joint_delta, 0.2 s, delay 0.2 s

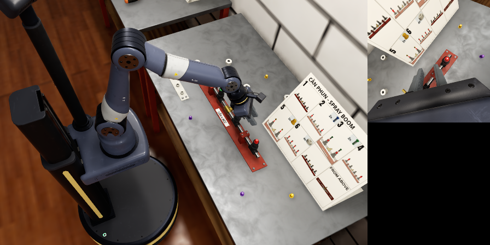R joints 20 24 87 -13 39 -155, 551 -217 175, 43 -31 -85, -60 -80 0, 28. Torso joints 473. Base. Camera 57 -695 1130, 22 50 -84, 92 -40 0

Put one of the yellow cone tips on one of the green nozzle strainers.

R588571392495534512500 B500500500
